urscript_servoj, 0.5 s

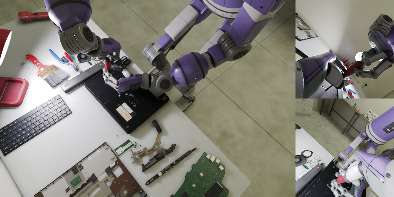R joints 113 25 -102 89 107 -91 -127, 418 -82 151, 2 3 -100, -99 -15 -3, 0, tips 28 51 117, 22 56 124, 6 53 123, -10 43 55. L joints 22 -1 -18 84 128 -30 -51, 427 -81 107, 21 -98 -2, -98 -21 -5, 11, tips 16 -30 124, 21 -57 127, 4 -55 126, -10 -35 100. Torso joints 230. Base. Camera 655 340 788, -35 -30 -89, -76 65 8
servoj([1.9742, 0.4346, -1.7807, 1.5510, 1.8627, -1.5814, -2.2100]) # right
rq_move(255) # right
set_thumb([0.028, 0.051, 0.117]) # right
set_index([0.022, 0.056, 0.124]) # right
set_middle([0.006, 0.053, 0.123]) # right
set_ring([-0.010, 0.043, 0.055]) # right
servoj([0.3841, -0.0171, -0.3228, 1.4654, 2.2317, -0.5207, -0.8859]) # left
rq_move(226) # left
set_thumb([0.016, -0.030, 0.124]) # left
set_index([0.021, -0.057, 0.127]) # left
set_middle([0.004, -0.055, 0.126]) # left
set_ring([-0.010, -0.035, 0.100]) # left
set_torso([0.230])
set_base([0.000, 0.000, 0.0000])

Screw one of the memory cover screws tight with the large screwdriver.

servoj([1.9949, 0.3773, -1.8189, 1.5384, 1.8179, -1.6357, -2.3221]) # right
set_thumb([0.016, 0.041, 0.123]) # right
set_index([0.023, 0.055, 0.124]) # right
set_middle([0.006, 0.054, 0.124]) # right
servoj([0.3814, -0.0182, -0.3232, 1.4644, 2.2313, -0.5240, -0.8887]) # left
rq_move(245) # left
set_index([0.020, -0.047, 0.123]) # left
set_middle([0.005, -0.051, 0.123]) # left
set_ring([-0.010, -0.034, 0.099]) # left
set_base([0.000, 0.000, -0.0001])
